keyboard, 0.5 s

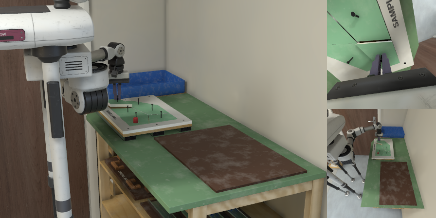R -218 643 2154, 0 100 0, -98 0 -22, 6. Base. Camera 729, 0 31 95, 100 1 0

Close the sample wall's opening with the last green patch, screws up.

> f11 s1 l1 x6
